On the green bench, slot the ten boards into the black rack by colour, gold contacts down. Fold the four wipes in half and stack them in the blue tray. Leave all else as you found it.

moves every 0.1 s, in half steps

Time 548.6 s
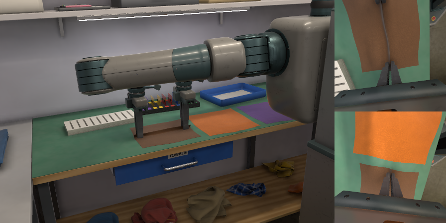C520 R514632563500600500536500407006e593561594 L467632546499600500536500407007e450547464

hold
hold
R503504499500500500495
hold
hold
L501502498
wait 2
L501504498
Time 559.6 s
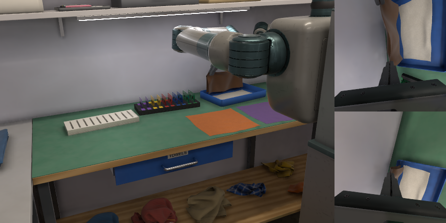C520 R600599694473582550539557428002e695547623 L556599670473582551539557428002e517538573

R504516488 L505516489e502508501
R506522485 L506522485e500508500
R508522481 L506524480
R512522476 L510524475
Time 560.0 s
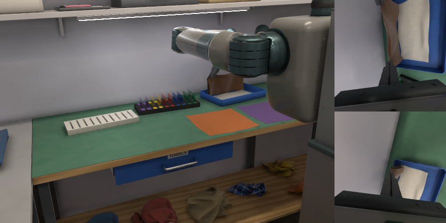C520 R601603692473582550539557428002e696548623 L557603668473582551539558428002e516539573

R511520474 L512522472
R512520472 L512522472
R512520472 L512522472
R514522473 L511522474
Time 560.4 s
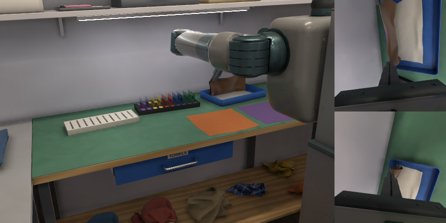C520 R603606688473582550539557428002e699550621 L559606664473582551539558428002e515542572

R512522472 L511522474
R511522474 L511522474
R511522474 L511524474
R512524476 L511524474
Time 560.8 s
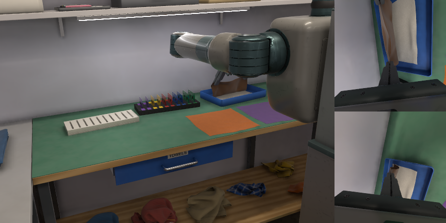C520 R605610684473582550539557428002e703552620 L561611660473582551539558428002e515544572

R511524474 L511524474
R511524474 L511524474
R511524474 L511524474
R511524474 L511524474
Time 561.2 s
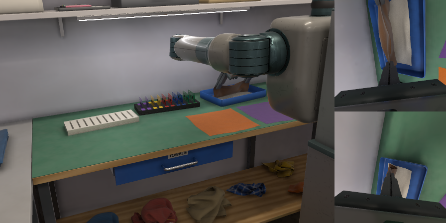C520 R607615680473582550539557428002e705555619 L563615656473582551539558428002e514547572

R512522476 L510524475
R512522476 L512524476
R513524475 L512524476
R511524474 L513524475
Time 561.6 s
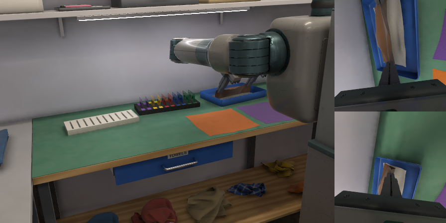C520 R609619676473582550539557428002e708557617 L565619653473582551539558428002e514549571

R511524474 L513524475
R511524474e512508494 L511524474
R511524474 L511524474
R510520478 L510522475
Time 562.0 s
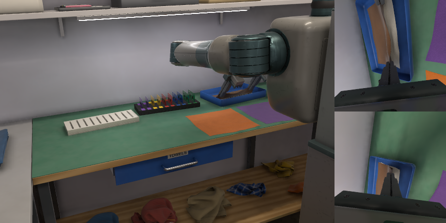C520 R611623672473582550539557428002e710558616 L567624649473582551539558428002e514552571

R509518480 L508518479
R507514483 L506514485
R504510488 L504510488e506504502
R503504492 L503504492
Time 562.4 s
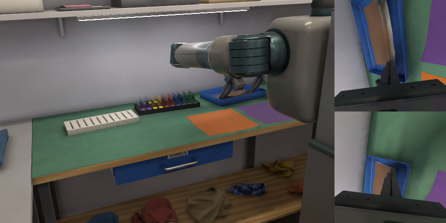C520 R612626670473582550539557428002e712559615 L568626647473582551539558428002e514554571

hold
hold
hold
R499498497500500500514 L499498497500500500514
hold
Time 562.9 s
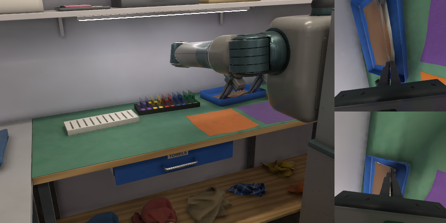C520 R613626670473582550539557428016e712559615 L569626646473582551539557428016e515554571

hold
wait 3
R499494494 L499494494
R500488493 L500490493
R504480488 L504482488
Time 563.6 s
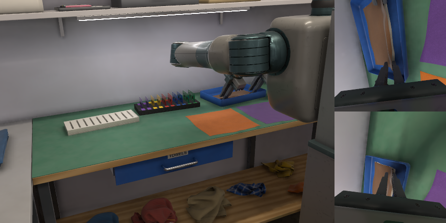C520 R613626670473582550539557428016e712559615 L569626646473582550539557428016e515553571

R507472483 L507474483
R512462476 L512462476
R514452469 L514452469
R516440463 L519440462
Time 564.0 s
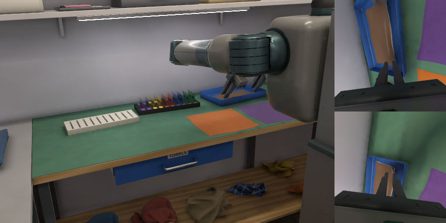C520 R614621667473582550539557428016e715557614 L570621643473582551539557428016e514551571

R521432456 L521432456
R518430449 L518432449
R514434444 L514434444e493458500
R503446436498500499500 L503448436496500499500
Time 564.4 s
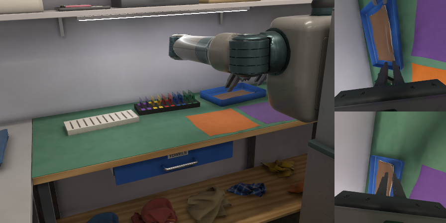C520 R618610659473582550539557428016e719552612 L574610636473582551539558428016e513545571

R493460429495502497504e492476509 L492460431494502498504
R480474420490502493500e470484518 L478474424489502495500
R470488411486504493505e450488526 L466488416486504493508
R460496399481504489500e430490534 L457496407480504491500
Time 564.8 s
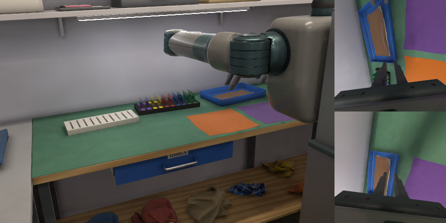C520 R615605647475585547539553425025e716550614 L571605624475585547539553425026e507541568

R458500393475506487505 L452502401475506487505
R454502388470508484500 L447504397469506486500
R451506385465508483506 L443508397467508484505
R446510385464508482500 L439512399464508485500
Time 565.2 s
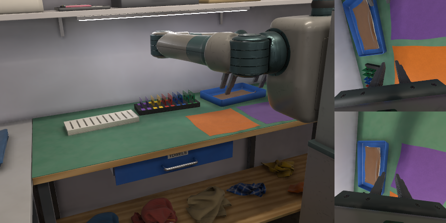C520 R608606630484592534540538416036e702548621 L563606608483592535539539417036e494541560

R444516388464508482505 L435516401463508484506
R439520392465508483500 L433522404463508484500
R437526395466508486505 L430526408464508485505
R433530400468508487500e390520514 L428530411468506487500
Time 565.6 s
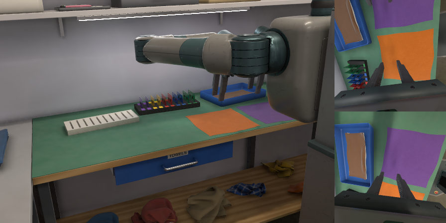C520 R600608614493598518539520410046e684550625 L554609595492598519538520410047e480544548

R434532406471506489504e395524507 L427532415471506489503
R436532417479506492500 L432534423477504491500
R439530426485504494500 L436532431483504493500
R446528438 L445528440
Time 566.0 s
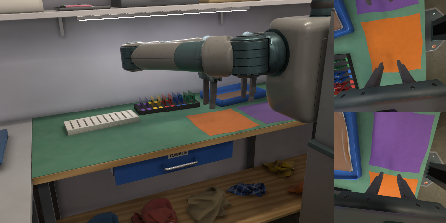C520 R588614598500600502535502407050e667554626 L541615580499600503536503407050e469548535

R453526448494500498500 L452526450
R464522458 L463520459497500501500
R471518468 L470516469
R480512476 L480512476
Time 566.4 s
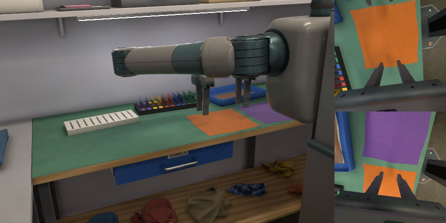C520 R581618591501600500535499406050e658557625 L534619573500600500535500406050e464550526

R486508485 L487508484
R492504490
L498500496
hold
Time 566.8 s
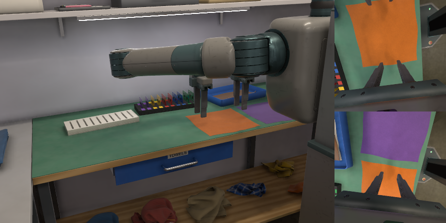C520 R579620589501600500535499407050e655558625 L532620571500600500535500406050e462551523

hold
hold
hold
R504498501 L504498501
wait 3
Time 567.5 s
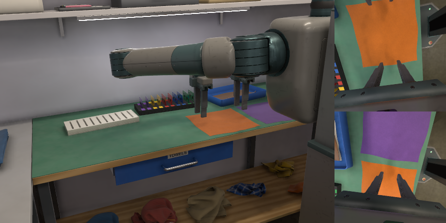C520 R579620589501600500536499407050e655558625 L532620571500600500535500406050e463551524

hold
R503502499 L503502499
R503508499 L503506499
R503516499 L503514499
R503524499 L501522498
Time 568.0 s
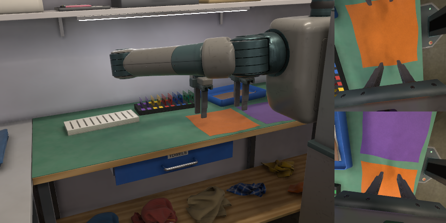C520 R579621589501600500535499407050e656559625 L532621571500600500535500406050e463551524

R501532498 L501534498
R501540498 L501540498e503518499
R501540498 L501540498
R504536498 L501534498
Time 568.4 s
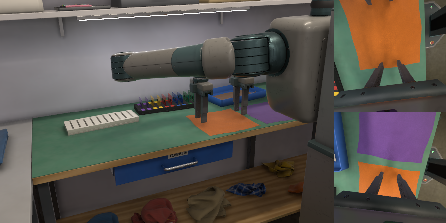C520 R579627589501600500535499406050e656563624 L532627572500600500535500406050e463554524

R503526499 L501526498
R503518499 L501518498
hold
hold
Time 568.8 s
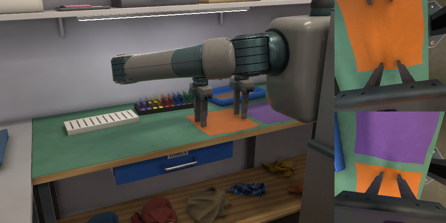C520 R579631589501600500536499407050e657565623 L532631571500600500535500406050e463556523

L503500499
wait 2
R501500498
R501502498 L501502498
R501504498 L501504498
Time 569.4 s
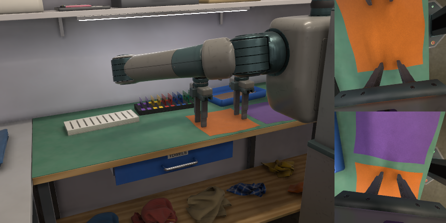C520 R579631589501600500535499407050e657565623 L532632571500600500535500406050e463557523

R501506498 L501506498
R501506498 L501504498
R501506498 L501504498
R503506499 L501506498
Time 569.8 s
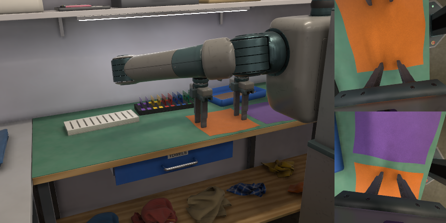C520 R579632589500600500535500407050e657566623 L532632571500600500535500406050e463557523

R503506499
hold
L501504498
R503504499500500500493 L501504498500500500494
hold
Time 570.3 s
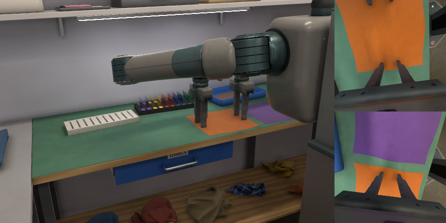C520 R579632589500600500536500407044e657566623 L532632571500600500535500406045e463557523

hold
hold
R501504498500500500493 L503504499500500500492
hold
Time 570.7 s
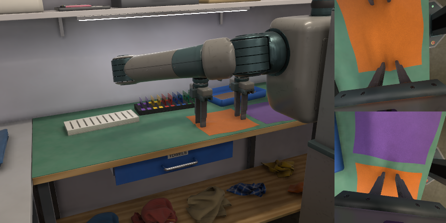C520 R579632589500600500536500407038e657566623 L532632571500600500535500406037e463557523

R501502498
hold
R501504498500500500493 L501504498500500500493
hold
L501502498
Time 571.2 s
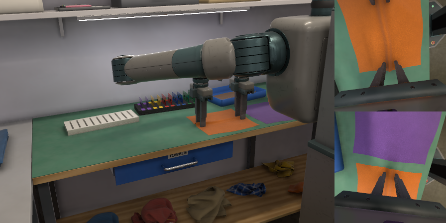C520 R579632589500600500536500407031e657566623 L532632571500600500535500406031e463557524

hold
R503504499500500500493 L501504498500500500493
hold
R503502499
hold
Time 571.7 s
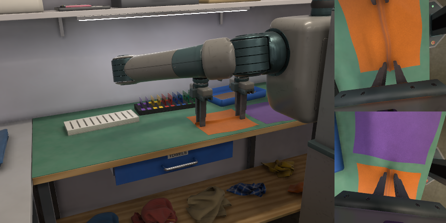C520 R579632589500600500536500407025e657566623 L532632571500600500535500406025e463557523

R503504499500502500493 L501504498500500500494
hold
hold
hold
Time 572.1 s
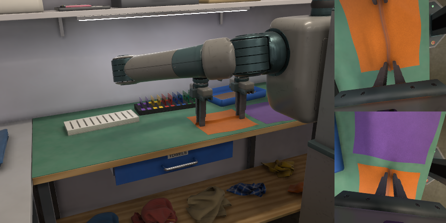C520 R579632589500600500535500406019e657566623 L532632571500600500535500406019e463557523

R503504499500500500493 L501504498500500500493
hold
hold
hold
R501504498500500500496 L501504498500500500495
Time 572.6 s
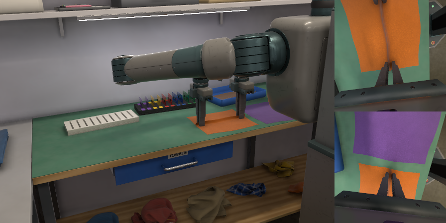C520 R579632589500600500535500406007e657566623 L532632571500600500535500406007e463557523

hold
R501504498500500500497
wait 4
L501506498
hold
L501504498
hold
hold
hold
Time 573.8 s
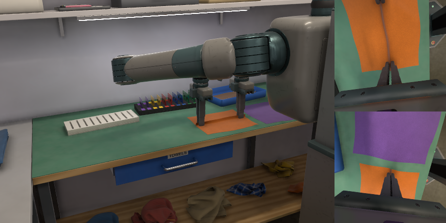C520 R579632589500600500535500406002e656566623 L532632572500600500535500406007e463557523

hold
hold
R503502499
hold
R503504499
hold
hold
hold
L501506498
hold
L501504498
hold
hold
hold
hold
hold
hold
hold
L501506498
hold
L501504498
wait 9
L501506498
hold
L501504498
hold
hold
hold
hold
hold
hold
hold
hold
L501506498
hold
hold
R503502499 L501502498
R501498498 L501498498
R501492498 L501492498
R501482498 L502482497500500500495
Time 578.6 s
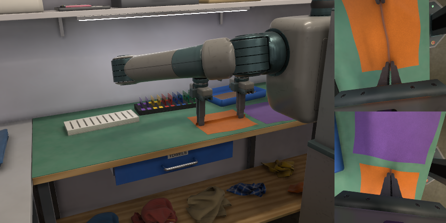C520 R579632589501600500535500406002e656566623 L532632572500600500535500406006e463557523

R503470499 L502470497
R503460499 L502462497
R503454499 L501454498
R501448498 L503448499
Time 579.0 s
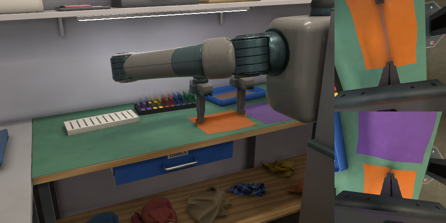C520 R579627589500600500535500406002e656563624 L532627571500600500535500406002e463554523

R501444498 L503444499
R501442498 L503440499
R501440498 L502440497
R501440498 L503440499
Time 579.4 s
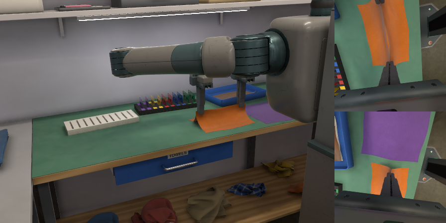C520 R579617589500600500535500406002e655557625 L532618571500600500535500406002e462549524

R501440498 L501440498
R503440499 L501440498
R501440498 L503440499
R501442498 L503442499
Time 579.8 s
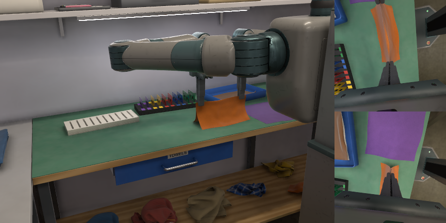C520 R579608589500600500535500406002e655551626 L532608571500600500535500406002e462544524

R502446497 L504446498
R503452499e502454504 L503452499
R501460498e501448503 L501460498
R501468498e501446503 L501468498
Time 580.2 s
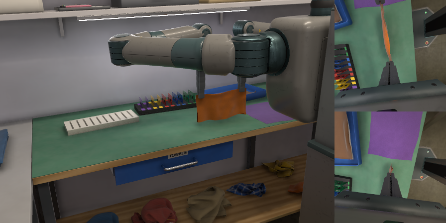C520 R579600589500600500535500406002e654544626 L532600571500600500535500406002e462539525

R501476498 L501476498
R501484498 L501482498
R503490499
L503494499
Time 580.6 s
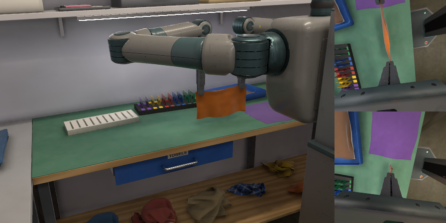C520 R579597589500600500535500406002e654539626 L532597571500600500535500406002e462537525

hold
hold
hold
hold
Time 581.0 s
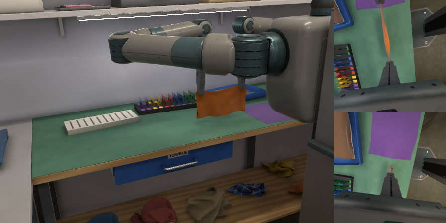C520 R579597589500600500535500406002e654539626 L532597571500600500535500406002e463537525

R506498502 L506498502
R511498508 L513498506
R523496516 L523496516e515492525
R533496526 L533496526
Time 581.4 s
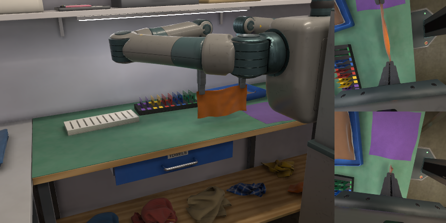C520 R580597590500600500535500406002e656539626 L533597572500600500535500406002e463537527

R549494539 L547494540
R559492551e578494503 L561492549
R573492563502500501500 L573492563503500502500
R582492571504498501500 L583492570506500502500
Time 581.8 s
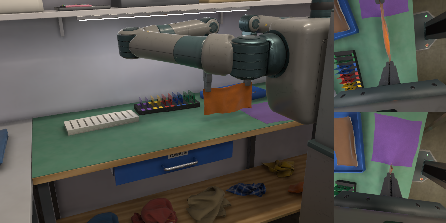C520 R589596598500600500535500406002e668539627 L542596580499600500535500406002e470535537

R586492577509498504500 L588492573510498502500
R583490580514496505500 L585490574517496504500
R575490581520496506500 L578490574520496506500
R566490580521494508500 L571490573523496509500
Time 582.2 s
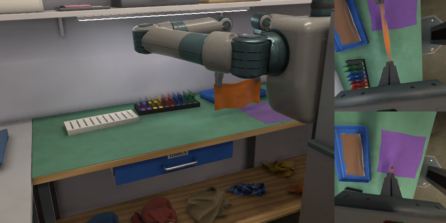C520 R602595611497600506537507407002e686538625 L556595593497600506537507407002e482533550

R555492582526494508500 L561492574525494510500
R548492585525494510500 L552492575528494509500
R539492588528494509500 L543494579529494511500
R530492589528494512500 L535494580529494511500
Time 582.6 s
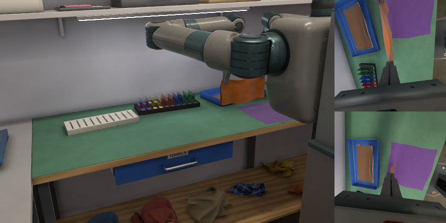C520 R611594625492598520539521410002e699539622 L565594605491598520539522410002e493531559

R521492593528494512500 L528494583528494512500
R514494595528494512500e551508482 L519492584528494512500
R505494598528494512500 L510494587528494512500
R496494600528494512500 L500494590528494512500
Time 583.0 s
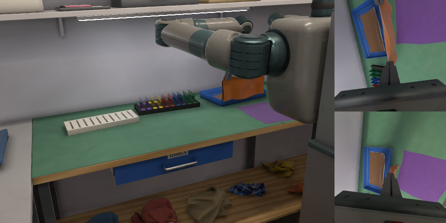C520 R613593641484593534540537416002e708540619 L569593619483593534540538416002e501530565

R487494603528494512500 L492494592528494512500
R480496606526494511500 L486494597526494511500e533496518
R474496611524494512500 L479494604525496510500
R468496616519496511500 L471496612520496509500
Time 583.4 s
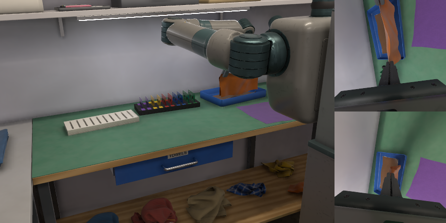C520 R611593658477586545540551424002e710543618 L567593635476586545539551424002e507530568

R464496621514498507500 L466496615514498507500
R463496620509498504500 L465496617
R466496613 L465496610506500502500
R468496599 L469496600
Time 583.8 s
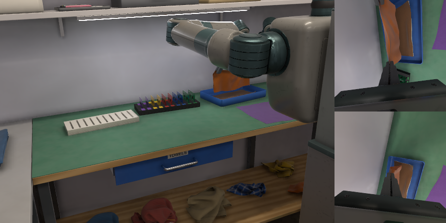C520 R605593678474583550539556427002e704545620 L562593655472582549539557427002e512531571

R473500581 L472500583
R476504566 L478504567
R480514550 L480516550e525516513
R483522535 L483524535e517514507
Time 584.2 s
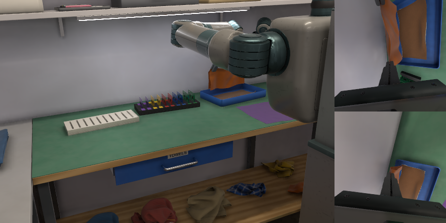C520 R602594691474582550539557428002e697545622 L558593667473582550539557428002e517533573

R488524521e478510507 L488526521e511518508
R490520510 L490520510
R495508504 L495510504
R497504498
